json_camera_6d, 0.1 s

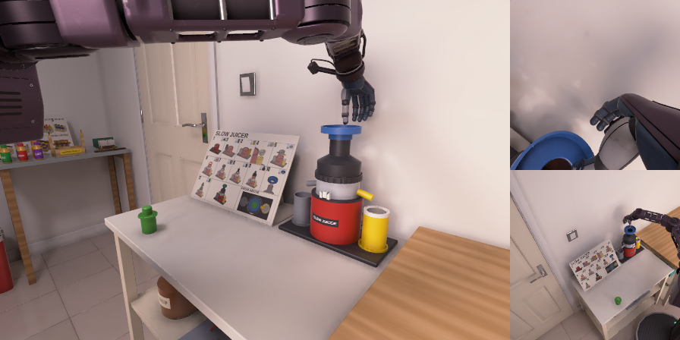R 257 -136 700, 5 96 29, 69 -24 68, 49, tips 13 5 104, 18 66 105, 3 67 105, -10 67 102, -23 69 92. Base. Camera 367, -2 -97 -24
{"arm": {"position": [0.257, -0.136, 0.700], "rotation": [-0.720, -0.165, 0.674, 0.692, -0.240, 0.680], "gripper": 0.049, "thumb": [0.013, 0.005, 0.104], "index": [0.018, 0.066, 0.105], "middle": [0.003, 0.067, 0.105], "ring": [-0.010, 0.067, 0.102], "little": [-0.023, 0.069, 0.092]}, "base": [0.000, 0.000, 0.000]}

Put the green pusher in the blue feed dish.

{"arm": {"position": [0.233, -0.151, 0.684], "rotation": [-0.744, -0.154, 0.650, 0.667, -0.217, 0.712], "gripper": 0.046, "thumb": [0.013, 0.010, 0.104], "index": [0.018, 0.067, 0.105], "middle": [0.004, 0.068, 0.105], "ring": [-0.010, 0.068, 0.102], "little": [-0.023, 0.070, 0.092]}, "base": [0.000, 0.000, 0.000]}
